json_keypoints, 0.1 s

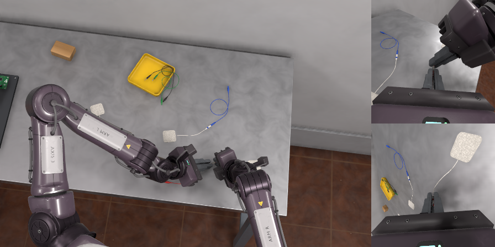R 567 121 29, 14 55 -82, -21 -80 -57, 4. L 533 137 33, 73 -27 -63, -33 -94 2, 3. Camera 62 -177 1634, 29 26 -92, 74 -67 4
{"right": {"points": [549.6, 55.6, 128.1, 569.1, 131.0, 36.0, 564.0, 111.5, 22.2]}, "left": {"points": [445.7, 169.0, 109.3, 529.0, 125.7, 33.7, 536.8, 147.8, 33.3]}}

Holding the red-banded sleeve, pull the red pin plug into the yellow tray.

{"right": {"points": [551.4, 54.1, 128.1, 571.5, 127.5, 34.8, 567.2, 111.4, 23.4]}, "left": {"points": [434.0, 173.0, 107.9, 517.4, 131.4, 31.6, 524.1, 150.3, 31.2]}}
